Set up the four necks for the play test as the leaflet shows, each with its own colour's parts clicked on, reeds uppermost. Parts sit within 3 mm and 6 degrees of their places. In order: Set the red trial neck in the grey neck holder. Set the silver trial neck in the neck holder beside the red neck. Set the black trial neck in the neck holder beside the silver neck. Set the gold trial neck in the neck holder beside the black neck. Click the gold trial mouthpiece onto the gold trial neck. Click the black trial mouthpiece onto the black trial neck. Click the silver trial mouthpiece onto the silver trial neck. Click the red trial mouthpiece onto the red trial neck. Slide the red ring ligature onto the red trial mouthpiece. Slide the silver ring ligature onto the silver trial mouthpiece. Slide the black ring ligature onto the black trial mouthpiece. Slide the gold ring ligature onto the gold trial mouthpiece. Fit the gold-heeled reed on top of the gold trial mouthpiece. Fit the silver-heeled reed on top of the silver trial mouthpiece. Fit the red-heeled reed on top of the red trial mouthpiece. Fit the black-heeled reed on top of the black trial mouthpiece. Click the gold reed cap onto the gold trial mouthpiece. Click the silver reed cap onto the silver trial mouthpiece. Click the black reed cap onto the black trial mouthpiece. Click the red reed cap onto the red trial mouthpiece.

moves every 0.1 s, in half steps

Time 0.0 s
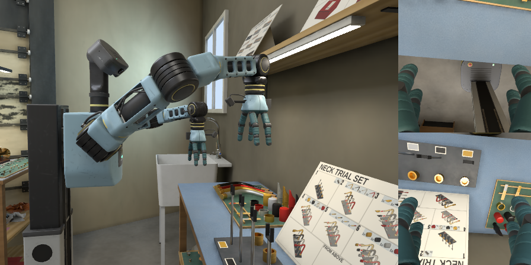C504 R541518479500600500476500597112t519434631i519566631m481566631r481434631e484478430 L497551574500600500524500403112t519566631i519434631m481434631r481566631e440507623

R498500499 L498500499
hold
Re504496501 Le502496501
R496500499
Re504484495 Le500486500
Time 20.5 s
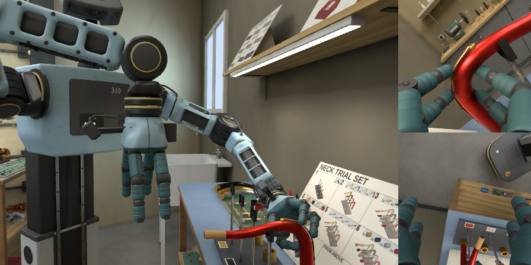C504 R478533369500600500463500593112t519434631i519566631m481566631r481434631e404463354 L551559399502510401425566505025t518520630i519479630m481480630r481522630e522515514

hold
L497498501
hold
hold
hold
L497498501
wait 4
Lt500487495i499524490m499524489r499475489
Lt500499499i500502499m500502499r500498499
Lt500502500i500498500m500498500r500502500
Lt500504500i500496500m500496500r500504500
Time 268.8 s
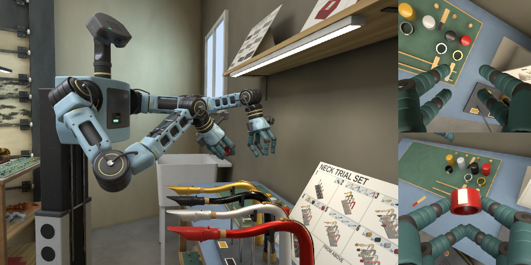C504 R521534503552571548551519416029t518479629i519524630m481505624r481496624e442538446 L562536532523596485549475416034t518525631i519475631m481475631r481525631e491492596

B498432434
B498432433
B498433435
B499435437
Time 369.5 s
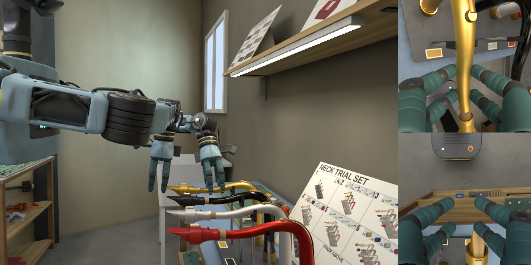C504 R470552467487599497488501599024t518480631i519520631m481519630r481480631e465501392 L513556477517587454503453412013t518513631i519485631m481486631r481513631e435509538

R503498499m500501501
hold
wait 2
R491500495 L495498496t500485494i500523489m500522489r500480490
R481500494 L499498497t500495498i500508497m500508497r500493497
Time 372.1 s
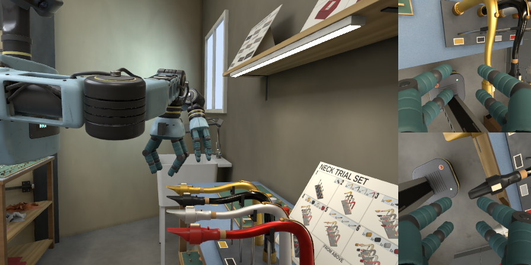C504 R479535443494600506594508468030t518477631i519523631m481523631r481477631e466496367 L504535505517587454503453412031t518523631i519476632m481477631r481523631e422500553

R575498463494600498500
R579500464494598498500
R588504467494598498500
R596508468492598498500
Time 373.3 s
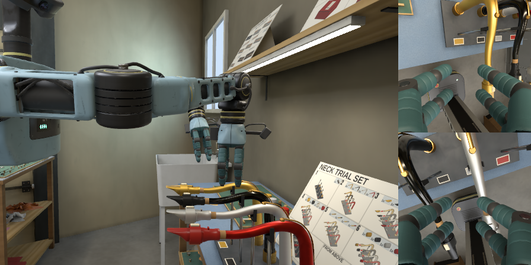C504 R519538431499600500482500402030t518477631i519523631m481523631r481477631e467492375 L504535505517587454503453412031t518523631i519476632m481477631r481523631e422500553

hold
hold
B505504504
B513512511
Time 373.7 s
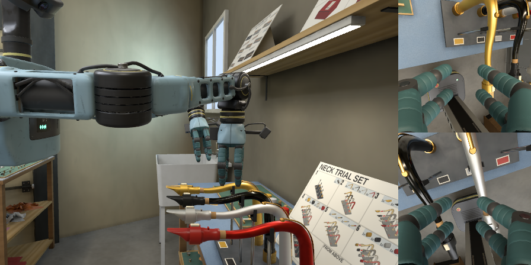C504 R519538431500600500482500402030t518477631i519523631m481523631r481477631e468492375 L504535505517587454503453412031t518523631i519476632m481477631r481523631e422500553

B523521518
B531528525
R505502512 B538535531
B544540535
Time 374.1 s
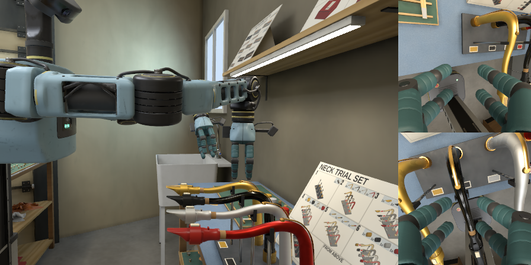C504 R528538449500600500489500401030t518477631i519523631m481523631r481477631e483492395 L508535523520587456509454412031t518523631i519476632m481477631r481523631e425500569

B547543537
B548544539
B547544539
B545542537
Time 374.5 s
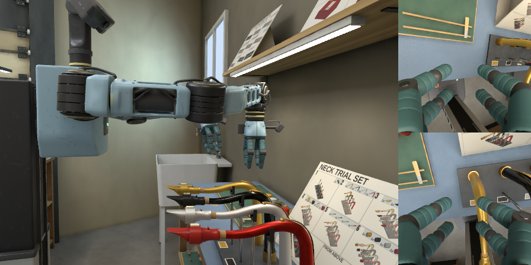C504 R545538493500600500501500400030t518477631i519523631m481523631r481477631e504492428 L516535563525587458519453414031t518523631i519476632m481477631r481523631e426500595

B541538533
B535532528
B527525522
B518517515
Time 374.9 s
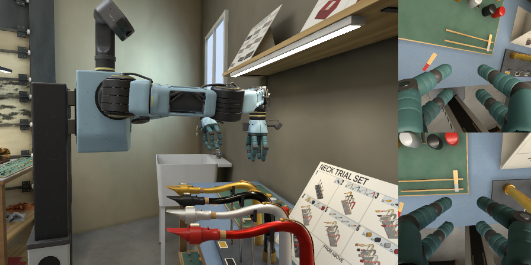C504 R552538525500600499510499400030t518477631i519523631m481523631r481477631e517492455 L517536592529587460527453416031t518523631i519476632m481477631r481523631e425500615

B509508508
hold
hold
hold
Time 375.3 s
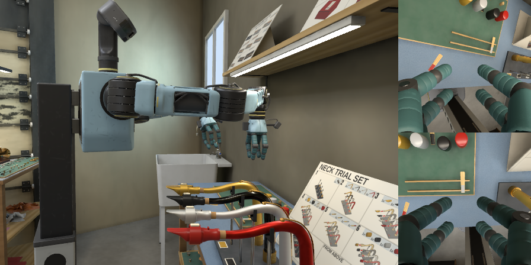C504 R553538528500600500511500401030t518477631i519523631m481523631r481477631e519492459 L517535595529587461528453416031t518523631i519476632m481477631r481523631e425500618

hold
hold
hold
hold
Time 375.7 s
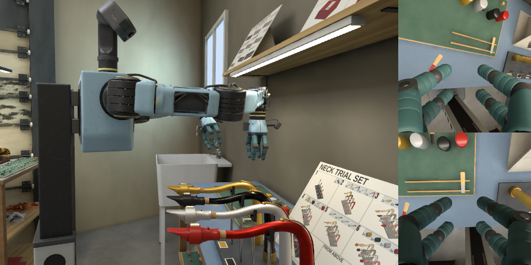C504 R553538528500600500511500401030t518477631i519523631m481523631r481477631e519492460 L517535595529587461528453416031t518523631i519476632m481477631r481523631e425500618

hold
hold
hold
hold
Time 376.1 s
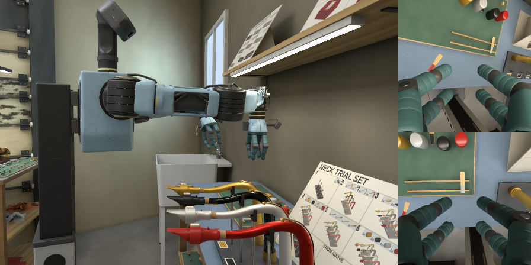C504 R553538528500600500511500401030t518477631i519523631m481523631r481477631e519492460 L517535595529587461528453416031t518523631i519476632m481477631r481523631e425500618

R494528504
R493558508
R493592508
R495610503
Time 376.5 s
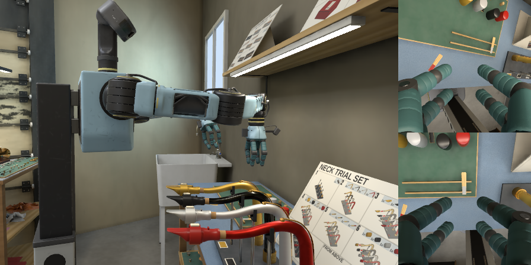C504 R552546530500600500511500401030t518477631i519523631m481523631r481477631e518496461 L517535595529587461528453416031t518523631i519476632m481477631r481523631e425500618

R497624497
R497628497
R499628496e484550516
R499624497501498498500
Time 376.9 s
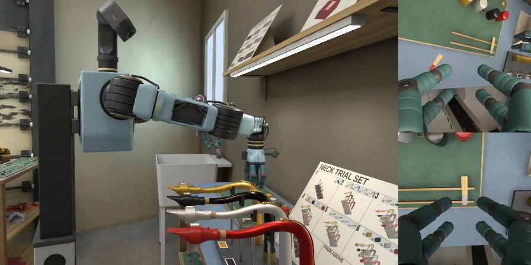C504 R552568530499600499511499401030t518477631i519523631m481523631r481477631e516505462 L517535595529587461528453416031t518523631i519476632m481477631r481523631e425500618

R499612497
R497592497
R497558495
hold
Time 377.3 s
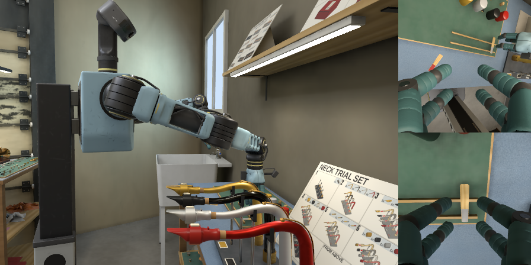C504 R552585530500600499512499401030t518477631i519523631m481523631r481477631e513512466 L517535595529587461528453416031t518523631i519476632m481477631r481523631e425500618

hold
R499500497
hold
hold
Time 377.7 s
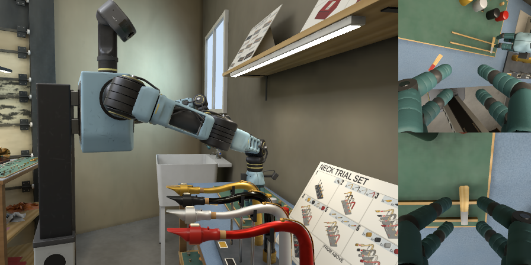C504 R552586530500600500512500401030t518477631i519523631m481523631r481477631e513513466 L517535595529587461528453416031t518523631i519476632m481477631r481523631e425500618

R498514499502500501500
R496532499
R497546497
R497552497
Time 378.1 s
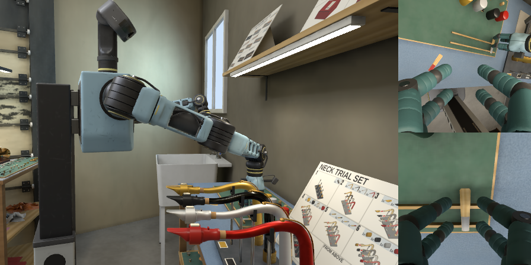C504 R552592530500600500512500401030t518477631i519523631m481523631r481477631e511515468 L517535595529587461528453416031t518523631i519476632m481477631r481523631e425500618

R499546497
R497538497t500506500i500495500m500494500r500505500
R497522497
R497510495t500506500i500495500m500494500r500505500
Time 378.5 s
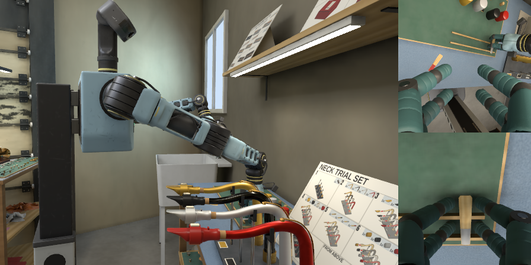C504 R552598530500600500512500401021t518482631i519519631m481519631r481481631e508517472 L517535595529587461528453416031t518523631i519476632m481477631r481523631e425500618

Rt500506500i500495500m500494500r500505500
Ri500495500r500505500
Rt500504499i500495499m500495499r500504499
Rt500506498i500492498m500491497r500508498
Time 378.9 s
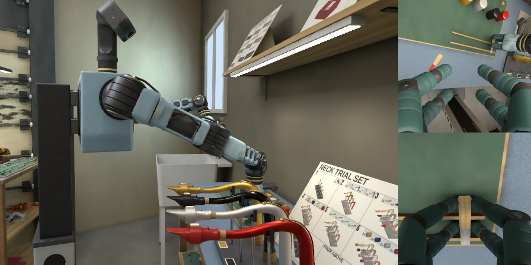C504 R552598530500600500512500401014t518485632i519515631m481515632r481485631e508518472 L517535595529587461528453416031t518523631i519476632m481477631r481523631e425500618

hold
R497496497 L498498493t500502500i500499500m500498500r500502500
R497480497 L490498465500506500500
R497456497i500493497 L484498432500514500500
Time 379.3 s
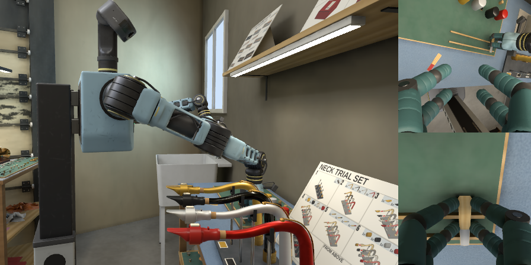C504 R552597530500600500512500401012t518486631i519515631m481514631r481487631e509517471 L516535593529587460526453416033t518525631i519476632m481475631r481524631e425501618

R497422497502498501500e527466467 L478496405500520500500
R491400495502492501500 L475496395500520500500
R474396496502474501500 L479496415500516500500
R452404499504452501500 L485498443498512499500
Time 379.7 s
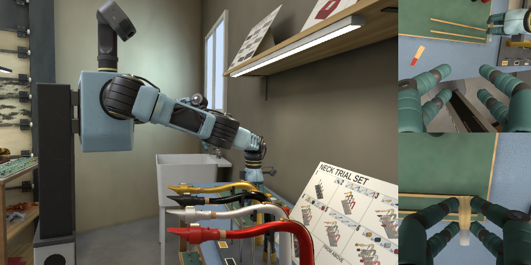C504 R550581530500600501520501402012t518486631i519514631m481514631r481486631e514511463 L513535577524587458517454413034t518525631i519476632m481475631r481525631e425501617

R428420502506430502500
R413434503508412502500
R404446505508404502500e512480462
R402448504510400503500
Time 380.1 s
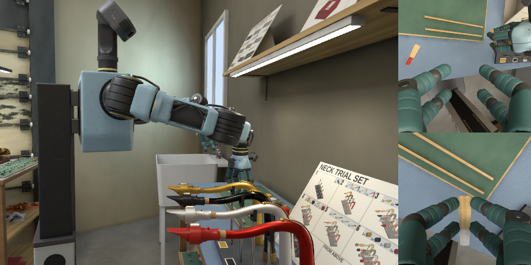C504 R536570531498600505565505424012t518486631i519514631m481514631r481486631e517508455 L512535575524587457515453413034t518525631i519476632m481475631r481525631e426502617

R401450506510400503500
R404450505510398503500
R403450507510398503500
R403450507508398502500
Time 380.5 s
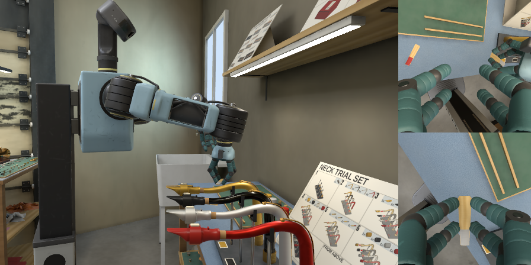C504 R519561532493599509596509475012t518486631i519514631m481514631r481486631e518505451 L512535575524587457515453413034t518525631i519476632m481475631r481525631e426502617

R401450506508400502500e503482511
R401450506510400501500e502482513
R401448506510400501500e501478521
R401448506510398503500
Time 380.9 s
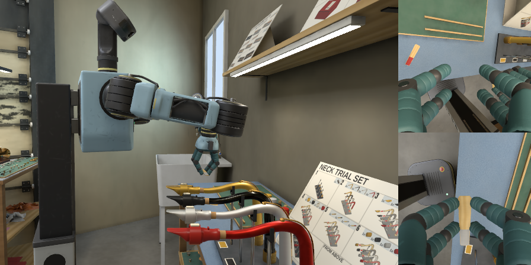C504 R502553534489599509594508533012t518486631i519514631m481514631r481486631e519502453 L512535575524587457515453413034t518525631i519476632m481475631r481525631e426502617

R403450507508398502500 L497498495
R403450509510398503500 L499498491
R403450509510398503500 L497498470500504500500
R401450506510400503500 L498498442500508500500
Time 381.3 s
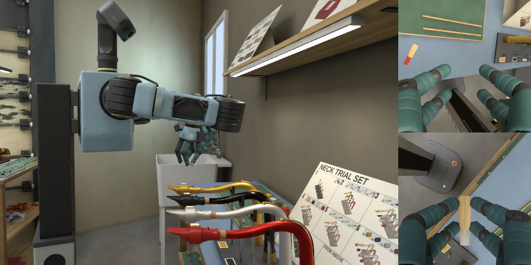C504 R486544536483598505558506581012t518486631i519514631m481514631r481486631e518500459 L512535573523587456514453413034t518525631i519476632m481475631r481525631e426502617

R403450507508400501500i500494498m500495498r500506497 L495498406500514500500
R406450505508402501500 L494498381500518500500
R413454503508410501500 L494498376500518500500
R425462503508424502500 L494496389500516500500
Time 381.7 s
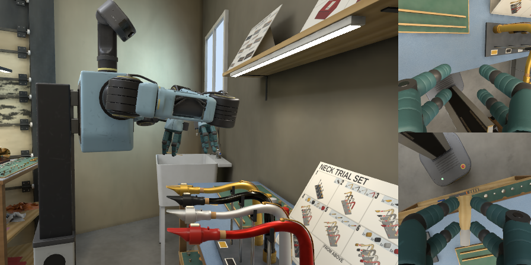C504 R470536537482598500505501600012t518486631i519515631m481514631r481487630e515497470 L511535554518587454506453412034t518525631i519476632m481475631r481525631e434503614

R451476501506452502500 L494498427
L495498463
R492496498 L498498487
Re500496500
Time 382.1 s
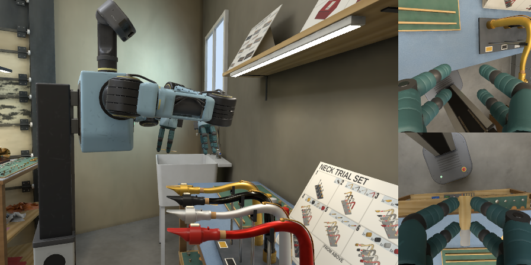C504 R466534537482598499489499599012t518486631i519515631m481514631r481487630e514496474 L511534547517587454503453412034t518525631i519476632m481475631r481525631e438504611

hold
R499500497500500500500
hold
B499496500
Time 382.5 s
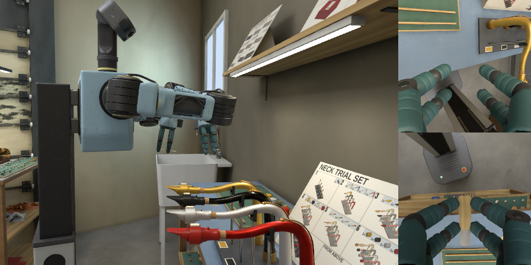C504 R466534537481598498489500599012t518486631i519515631m481514631r481487630e514495474 L511534547517587454503453412034t518525631i519476632m481475631r481525631e438504611

B496489500
B493480500
B490471500
B487464500
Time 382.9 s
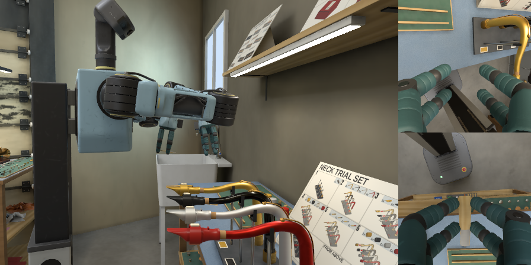C504 R466534528482598498489500599012t518486631i519515631m481514631r481487630e515495465 L511534538517587454503452412034t518525631i519476632m481475631r481525631e439504603

B484457501
B482451501
B481445501
B479441500
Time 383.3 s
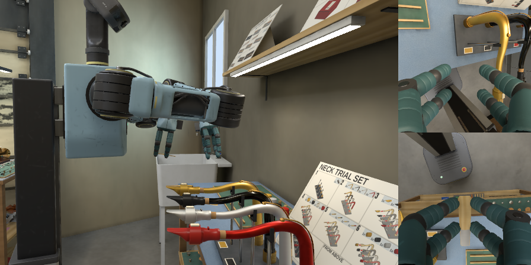C504 R467534505482598498489500599012t518486631i519515631m481514631r481487630e516495444 L513534515517587454504452412034t518525631i519476632m481475631r481525631e440504582

B477437500
B476435500
R497498495 B476433501
B476432501
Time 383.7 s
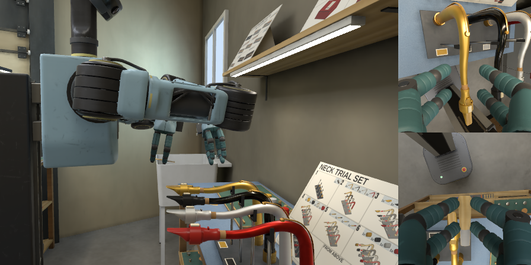C504 R469534475481598498489500599012t518486631i519515631m481514631r481487630e518495415 L514534485517587454504453412034t518525631i519476632m481475631r481525631e441504553

B476432500
B477434500
B478437500
B479441501
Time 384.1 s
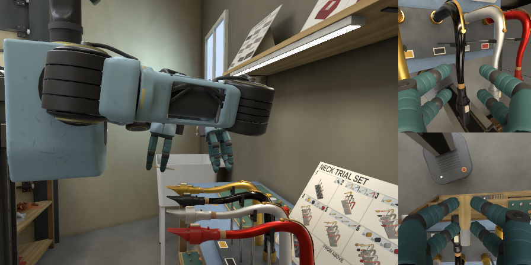C504 R472534445481598499489499599012t518486631i519515631m481514631r481487630e520495386 L517534455517587454504453412034t518525631i519476632m481475631r481525631e443504523

B480446501
B482451501
B485457500
B487464500
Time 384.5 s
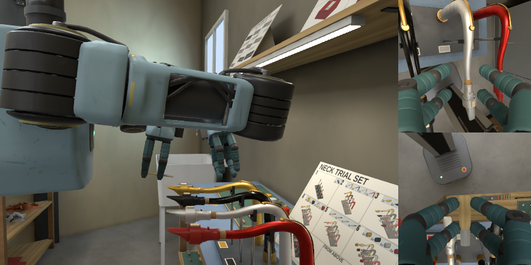C504 R473534424482598499489499599012t518486631i519515631m481514631r481487630e521495363 L518534434518587454504453412034t518525631i519476632m481475631r481525631e444504501

B490472500
B493479500
B496488500
hold
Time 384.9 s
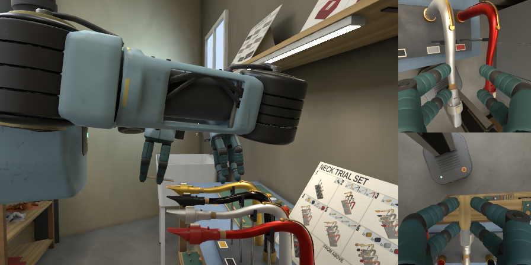C504 R474534416481598499489499599012t518486631i519515631m481514631r481487630e522495353 L519534426517587454504453412034t518525631i519476632m481475631r481525631e445504491

hold
B500500500
hold
hold
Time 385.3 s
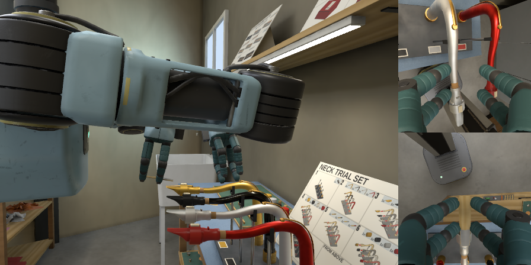C504 R473534417482598498489500599012t518486631i519515631m481514631r481487630e522495353 L518534427518587454504452412034t518525631i519476632m481475631r481525631e445504491

hold
hold
R500502500 L498504499t500498500i500502500m500502500r500499500
R502512501 L499524497t500497499i500505498m500504499r500496499
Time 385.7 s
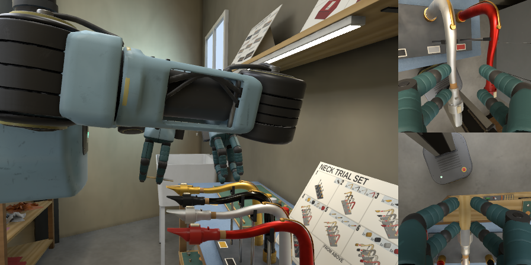C504 R473534416481598498489500599012t518486631i519515631m481514631r481487630e522495353 L519535427518587454504453412032t518525631i519476632m481475631r481525631e445504490

R504524499 L499550496t500495498i500509497m500508498r500493498
R508536496 L499574491t500498499i500504499m500503499r500497499
R509544497500498500500 L499586489t500496499i500506499m500505499r500495499
R511548497 L502578486t500500501i500499501m500500501r500500501
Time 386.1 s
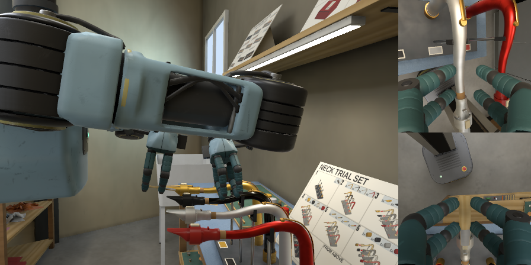C504 R475540417481598498488500599012t518486631i519515631m481514631r481487630e522498352 L519547426517587454504453412022t518521630i519483630m481481630r481520630e444508490

R511550497 L504566482t500501501i500496501m500498501r500502501
R511546499 L504548480
R509538499 L504536482
R505524497 L502520488
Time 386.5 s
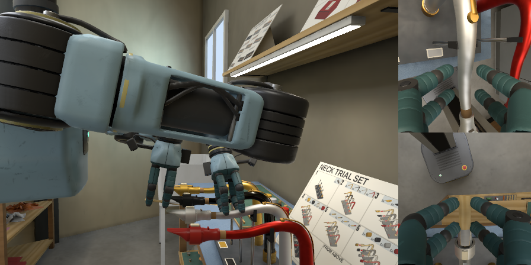C504 R477548417481598498488500599012t518486631i519515631m481514631r481487630e522502351 L520556423517587454504453412027t518522631i519479631m481479631r481522631e445512488

hold
hold
Ri500493498m500495499r500505499
hold
Lt500495500i500504500m500505500r500496500
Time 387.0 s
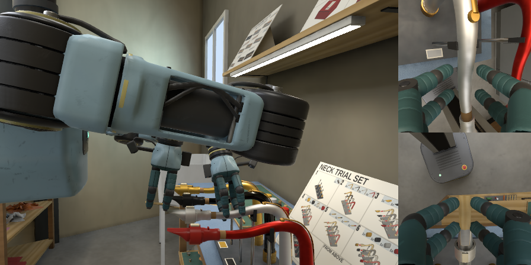C504 R477549417481598498488500599012t518486631i519515631m481514631r481487630e522502350 L520556423518587454504453412027t518522631i519478631m481478631r481522631e445513488

L499498496
L497498495501502503500t500495500i500504500r500496500
Lt500495500i500504500m500505500r500496500
L499498497t500495500i500504500m500505500r500496500
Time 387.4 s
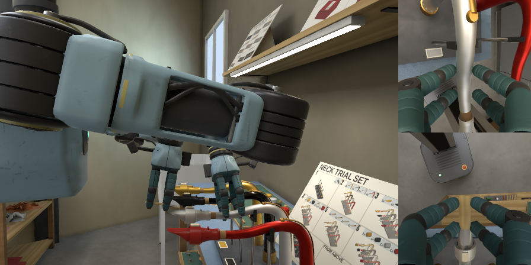C504 R477549417482598498488500599012t518486631i519515631m481514631r481487631e522502350 L520556422516587454504453412018t518517631i519482631m481483631r481518631e445513487

Lt500495500i500504500r500496500
Lt500501500i500499500m500499500r500496500
Li500499500r500498501
R499500497 Lt500493497i500509496m500510496r500493497
Lt500486495i500518493m500519492r500485493
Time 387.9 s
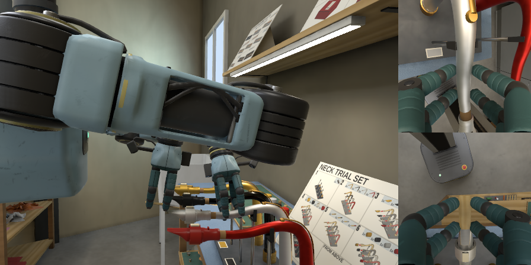C504 R477549417482598498488500599012t518486631i519515631m481514631r481487631e522502350 L520556423516587454504453412017t518516631i519483631m481484631r481515631e446512487

Lt500483493i500524489m500525489r500478489
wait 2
R503502499
R506508500498500499500 Lr500480490
R511510499
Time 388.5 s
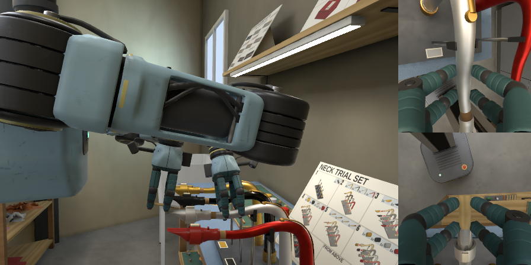C504 R478549417482598498488500599012t518486631i519515631m481514631r481487631e522503350 L520556423516587454504453412013t518514631i519484631m481486631r481513630e446512487

R513510500497500497500
R517508499499500496500
R521506500500498494500
R521502500
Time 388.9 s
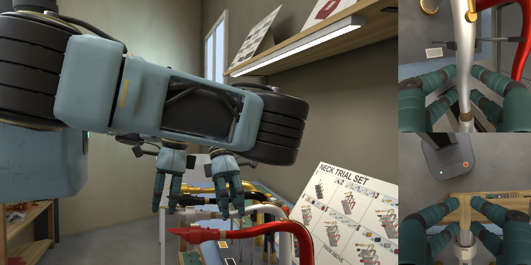C504 R481551417484599497488501599012t518486631i519515631m481514631r481487631e522503350 L520556423516587454504453412013t518514631i519484631m481486631r481513630e446512487

R519502500502500494500
R513500500
hold
R501500498
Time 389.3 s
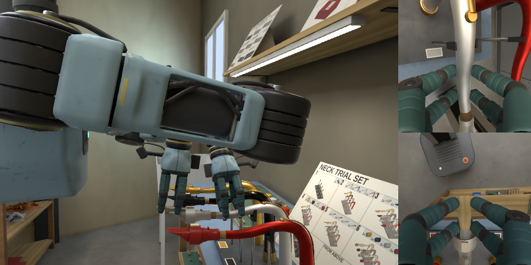C504 R483551418486599497488501599012t518486631i519515631m481514631r481487631e523502350 L520556422516587454504453412013t518514631i519484631m481486631r481513630e446512487

L498500499
hold
Rt500503499i500494498m500496499r500504499 Lt500483492i500525488m500526487r500477488
Rt500501500i500498500m500499500r500501500 Lt500481491i500527486m500528485r500475487
R501500498t500499500i500501500m500501500r500499500 Li500528486r500475486
R503500499t500497500i500503500m500503500r500497500
R497500497t500495500i500505500m500505500r500495500
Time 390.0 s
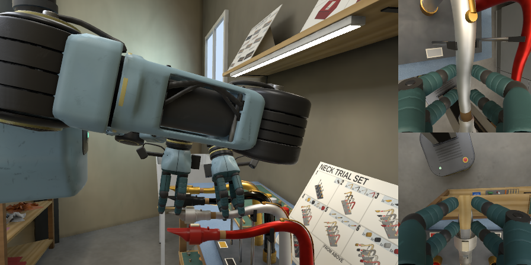C504 R484551418486599497488501599015t518485631i519516631m481516632r481486631e523502350 L520556423516587454503453412013t518514631i519485630m481486631r481513630e445513487

R462498494498500499500t500494500i500505500m500506500r500494500 L499498497
R423498490t500496500i500503500m500504499
R399498486m500502499
R401498483r500499500
